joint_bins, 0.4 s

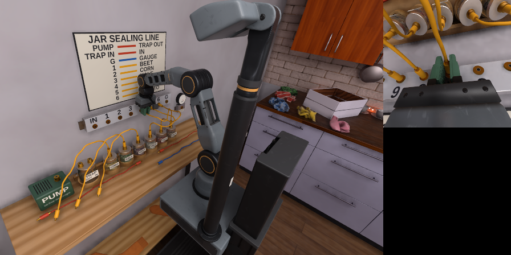R joints 4 22 89 0 61 -4, 560 -31 246, 13 0 -99, 0 100 0, 14. Torso joints 541. Base. Camera -214 551 757, 51 -68 -53, -76 -65 10

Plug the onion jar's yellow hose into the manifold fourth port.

128 132 123 128 130 128 0 128 128 128 128
